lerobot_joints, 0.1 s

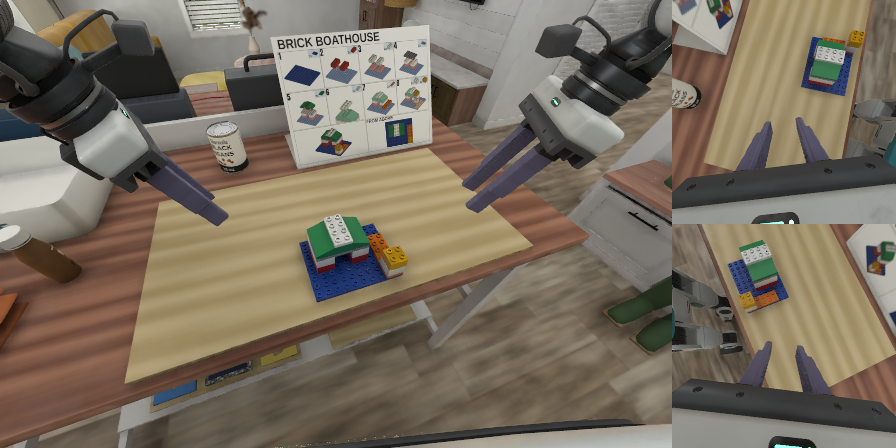R joints 85 66 -63 107 -74 94 -29, 442 -262 130, 11 35 -93, 95 -30 0, 44. L joints 98 56 -76 116 -79 86 8, 435 165 139, 20 -29 -94, -81 -58 1, 44. Torso joints 366. Base. Camera 148 -6 404, 66 -5 -75, -8 -100 0
{"right_j1.pos": 84.7, "right_j2.pos": 66.3, "right_j3.pos": -63.0, "right_j4.pos": 106.6, "right_j5.pos": -74.4, "right_j6.pos": 93.5, "right_j7.pos": -29.5, "right_grip.pos": 35, "left_j1.pos": 97.8, "left_j2.pos": 55.8, "left_j3.pos": -75.8, "left_j4.pos": 116.4, "left_j5.pos": -79.0, "left_j6.pos": 86.0, "left_j7.pos": 8.4, "left_grip.pos": 35, "t1.pos": 366.4, "forward.pos": 0.0, "left.pos": 0.0, "turn_left.pos": 0.0}

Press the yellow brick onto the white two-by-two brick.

{"right_j1.pos": 84.7, "right_j2.pos": 66.3, "right_j3.pos": -63.0, "right_j4.pos": 106.6, "right_j5.pos": -74.4, "right_j6.pos": 93.6, "right_j7.pos": -29.4, "right_grip.pos": 35, "left_j1.pos": 97.2, "left_j2.pos": 60.3, "left_j3.pos": -75.2, "left_j4.pos": 115.4, "left_j5.pos": -79.1, "left_j6.pos": 87.3, "left_j7.pos": 5.5, "left_grip.pos": 35, "t1.pos": 366.4, "forward.pos": 0.1, "left.pos": -0.2, "turn_left.pos": 0.0}
